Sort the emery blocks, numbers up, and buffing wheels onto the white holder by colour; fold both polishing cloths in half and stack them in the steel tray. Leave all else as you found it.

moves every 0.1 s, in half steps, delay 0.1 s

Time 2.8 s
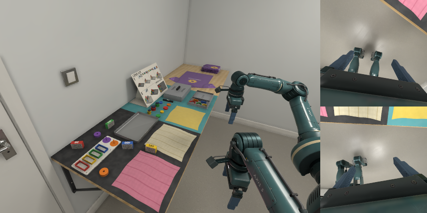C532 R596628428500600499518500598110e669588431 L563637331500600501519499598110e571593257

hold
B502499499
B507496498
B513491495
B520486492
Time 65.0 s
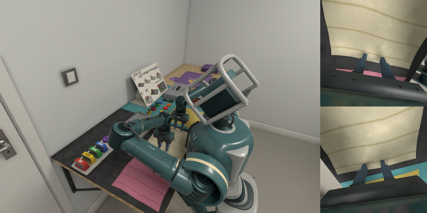C532 R536682465500600500413500550038e597614508 L509681419500600500586500450038e468605360

R500516500 L500516500
R500510500
R500510500500500500500
hold
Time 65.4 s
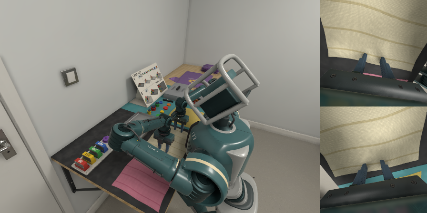C532 R536683465500600500413500550038e596615508 L509682419500600500586500449038e467606361

R500510500500500500490 L500510500500500500490
R501506502500500500490 L500506500500500500490
R501504502500500500490 L498504501500500500490
R498504501501500502490 L498502501500500500490
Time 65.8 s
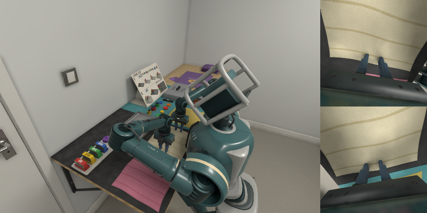C532 R536683465501600500413501549028e596615508 L509682419500600500586500449028e467606361

R498504501501500502490 L498502501500500500490
R498504501500500503490 L499504498500500500490
R498504501498500501491 L499502498500500500493
R498504501500500500495
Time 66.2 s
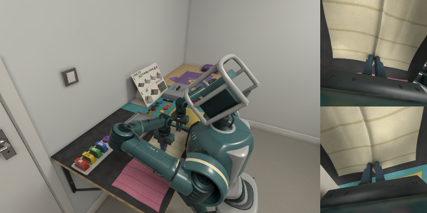C532 R536683465500600500413500549010e596616508 L509682420500600500586500449006e467606361

R497504502500500500495 L498504501499500498495
R500504503
L500502500500500500500
hold
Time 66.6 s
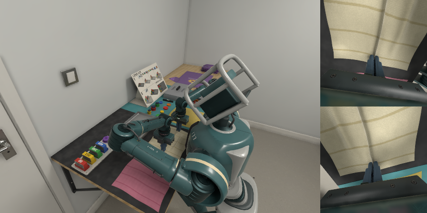C532 R536683465500600500413500549002e596616508 L509682420500600500586500449002e467606361

hold
R500484500 L500482500
R500460500 L500458500
R500432500 L497434500e507462485
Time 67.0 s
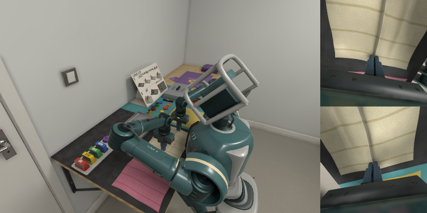C532 R536681465500600500413500549002e597616508 L509680420500600500586500449002e467606360

R502416499 L497418500
R502402499 L498404501
R498392501e501462492 L497398502
R484394509e487454489 L483400507501498504500
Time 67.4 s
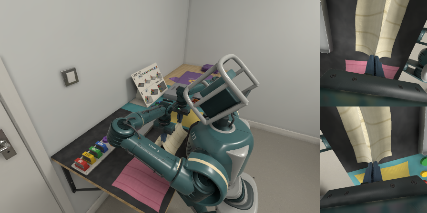C532 R536662465500600500413500549002e599611507 L509661420500600500586500449002e469598357

R463404517e473452490 L465410516503498508500
R434436531499498498500e452458493 L440442529506496511500
R412468542500496500500e438466493 L420472539508496514500
R401492548500496500500e430474492 L409492545509496518500
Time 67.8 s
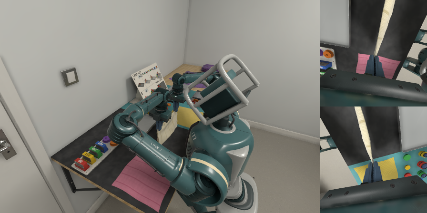C532 R526645470500600500413500549002e593602505 L500645424494600503587507451002e471590354

R398502550500496500500e426480490 L407502546510496520500
R396506551501496502500e424484489 L407504546511494519500
R400506549501496502500 L409504545510494517500
R416504542 L426504537509496516500
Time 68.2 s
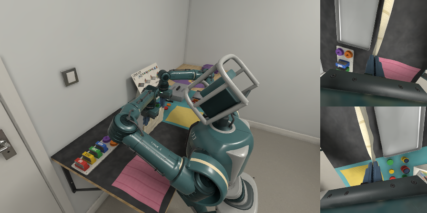C532 R504645480500600500411500546002e578597503 L480645434481598510587521455002e471591355

R438504531501498502500 L444504529507498512500
R463502517501498502500 L467502517504498509500e504498505
R482502509 L486502508
hold
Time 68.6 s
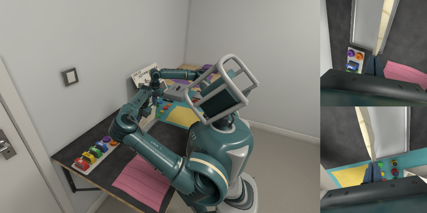C532 R493645486500600500410501545002e567597501 L469646439474596513586529458002e471593357

L500500500
hold
hold
R499518506 L500516503
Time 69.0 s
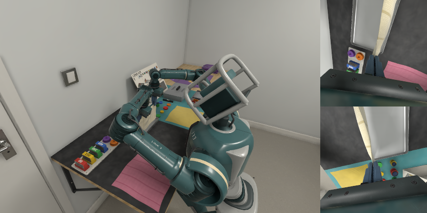C532 R493646486500600500410500545002e566597500 L469645439474596513586529458002e472592357

R496538511 L497530510
R487550517e490514503 L489542516
R477550519 L480544520501502502500
R462546523 L464542522
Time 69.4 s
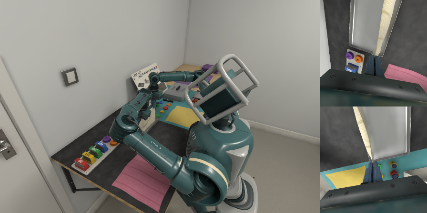C532 R491653488500600500410500545002e565599501 L468652441474596513586529458002e471595359

R450542527 L452540526
R445544526 L446544528500500500500
R447550526 L447550526e500536527
R447554526 L447556526e503536528
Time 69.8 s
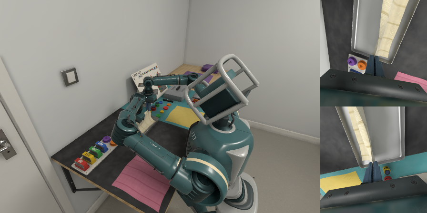C532 R480663494500600500410500545002e557604500 L458661447474596513585529457002e470602364

R449556525 L449558525
R451558524 L451558524
R453558524e448532476 L453556524
R461550518 L463548520
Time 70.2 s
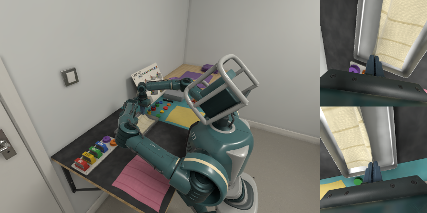C532 R470675499500600500410500544002e546611496 L447674452474596513585529457002e471611370

R472536513500500500517 L472536513500500500518
R486518508 L485520506
R495506504 L495506504
R498500501501500502500
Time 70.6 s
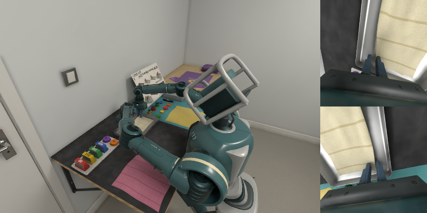C532 R465682502501600500410501544019e538616492 L441679454474596513585529457017e473618374

hold
hold
hold
hold
R500478500 L504486499
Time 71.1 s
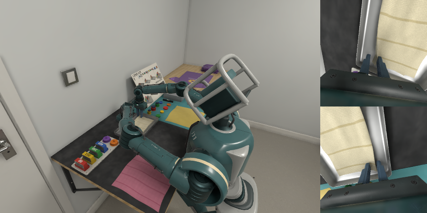C532 R465682502500600500410500544019e538616492 L442679454473596513585530457020e473618374

R500454500 L508466497
R500426497 L510436493
R503412490500500500518e505456494 L512422486500500500518e499450481
R515428459e516454501 L520436456499500498500
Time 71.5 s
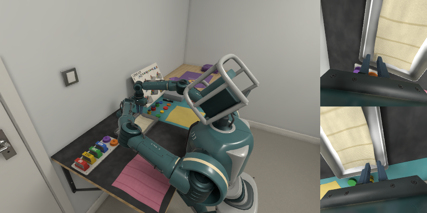C532 R465670501500600500410500544021e539612491 L443670453474596513585529457021e472614373

R526456424e529460509 L527462423498500494500
R532482402e531470512 L532484402496500491500
R533494396e526476508 L533494396496500491500
R535502395e517480503 L533500396496500491500
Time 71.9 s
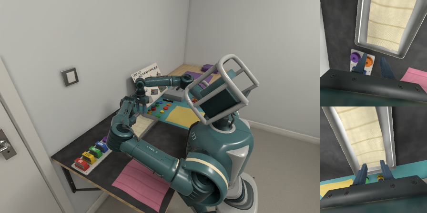C532 R470662485500600501410500544037e544604493 L449663437477597512586525456038e467605358

R536502394 L532502395494500489500
R535502392500502500500 L532502395494500489500
R535502392 L533502396493500490500
R535502392 L533502396494500492500e498494410
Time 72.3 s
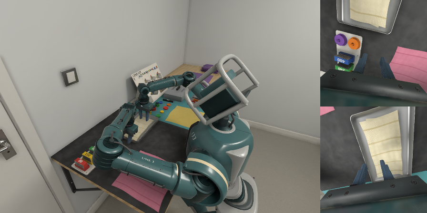C532 R478662463500600501411499545037e547599492 L456663415484598509588519456038e462602338

R535502395 L533502396496502491500e503498406
R535502395 L533502393494500489500e509502404
R536502394e473478467 L532502395494500489500
R536502394e470478463 L533502396494500492500
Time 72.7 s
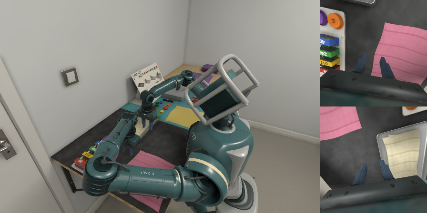C532 R485663440500600501411499545037e543596488 L463663393490599506588512455038e463602318

R533502393497502500500e467478455 L532504395494500492500
R535504395e463482450 L532504395494500489500
R535504395e462482446 L533506396494500489500
R534516398e459486441 L532516399494502492500
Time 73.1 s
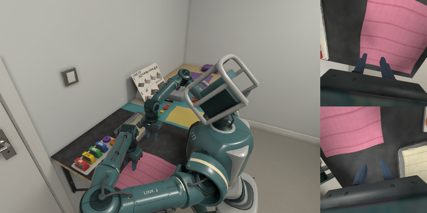C532 R493663418500600500411500546037e537591479 L470664371496600503589505454038e468605297

R533530406 L530532406495502494500
R523542431 L521542430
R514544455 L514544455
R506530478 L506530478
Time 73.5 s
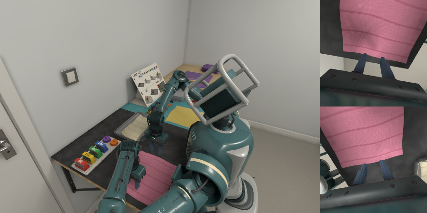C532 R499670401500600501411500546037e528590467 L475671354499600501589501454038e477613279

R504514492 L503514490
L500504497
hold
hold
hold
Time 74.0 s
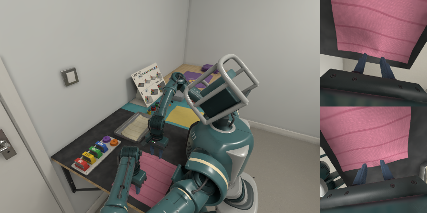C532 R500673399500600500411500546037e526591464 L476674352500600500589501454038e479616276

R504518502 L504512502499498498500
R509536506 L506524505
R510542507e493512498 L506532505
R505538504e494510495 L505530504
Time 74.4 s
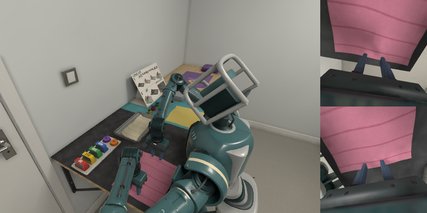C532 R501678399500600500411500546037e525593465 L476677352500600500589500454038e478616277

R504532502 L504528502
R501526502 L501526502
R500514500 L500516500
R499506498
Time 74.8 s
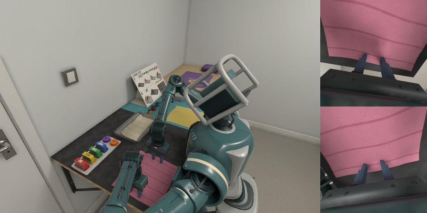C532 R502683400500600500411500546037e523595464 L477682353500600500589500454038e477618278

hold
hold
R500504500500500500490 L500504500499500498490
R500504500500500500490 L500502500499500498490
R498504501500500500490 L502502499502500499490
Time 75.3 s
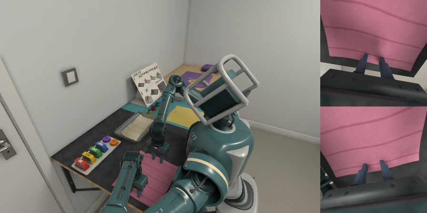C532 R502683400501600500411501546032e523595464 L477682353500600499589500454029e477618278

R498502501501500502490 L502502499502500499490
R498502501501500502490 L502502499499500498490
R497504500500500500491 L502502499499500498490
R497504500500500500491
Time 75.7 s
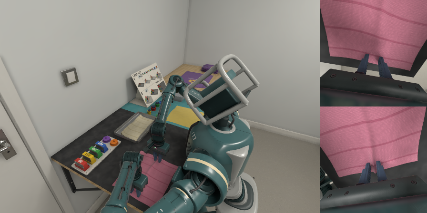C532 R502683400500600500411500546013e523595464 L477682353500600500589500454028e477618278

R498502501500500500495
L500502500500500500490
L500502500500500500491
L500502500500500500495
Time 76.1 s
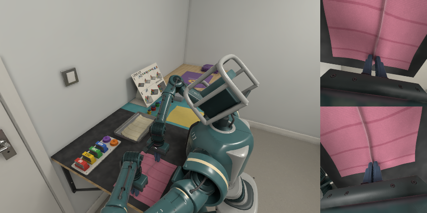C532 R502683400501600500411501547002e523596464 L477682353500600500589500454009e478618278

L500502500499500498495
hold
hold
R500482500 L500482500
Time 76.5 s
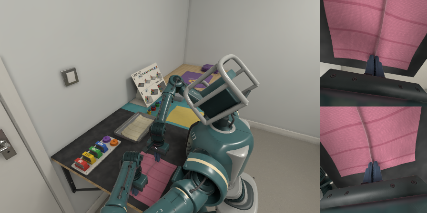C532 R502683400501600500411501547002e523596464 L477682353500600500589499454002e477618278

R500456500 L500458500
R500430500 L498430501
R500414500e529458509 L498414501e508468497
R500400500e532454506 L498400501e508462501
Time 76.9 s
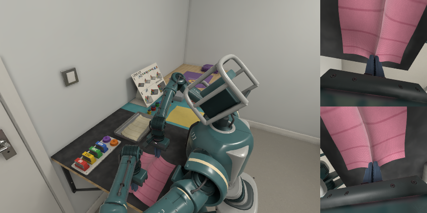C532 R501673400500600500411500547002e526592465 L477672353501600500589499454002e478616278

R498390504e534458510 L497392502e503460508
R493394520501500502500e537466517 L490396520501500502500e493454525
R485406543e540476528 L482408543501500504500
R472438573501500502500e539494543 L472440573503498508500
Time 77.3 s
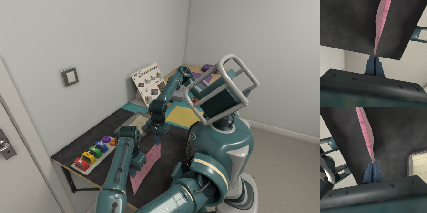C532 R500651403499600501411499546002e533583468 L475650356500600501589501454002e479608280

R461470596502500503500e535510554 L464470596504498509500
R458494608502498503500e531520556 L458492605506500511500
R458500608502498503500e531524552 L458502608507500512500
R458502608504500505500e530524545 L459506607507500512500
